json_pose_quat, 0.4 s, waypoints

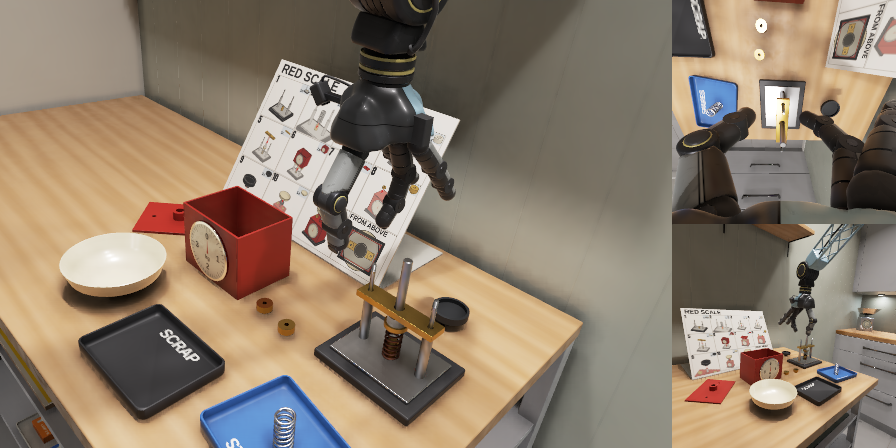R 647 -410 198, 3 -1 -100, 91 -42 3, 59, tips 0 -51 176, 30 124 157, 0 31 178, -30 125 157. Camera 72 -541 514, 84 25 -49, 34 -94 9
{"arm": {"position": [0.647, -0.410, 0.198], "rotation": [0.012, 0.841, 0.540, 0.012], "gripper": 0.059, "thumb": [0.000, -0.051, 0.176], "index": [0.030, 0.124, 0.157], "middle": [0.000, 0.031, 0.178], "ring": [-0.030, 0.125, 0.157]}}

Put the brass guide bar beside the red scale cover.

{"arm": {"position": [0.623, -0.470, 0.200], "rotation": [0.013, 0.842, 0.540, 0.010], "gripper": 0.041, "thumb": [0.000, -0.033, 0.176], "index": [0.030, 0.125, 0.157], "middle": [0.000, 0.029, 0.178], "ring": [-0.030, 0.125, 0.156]}}
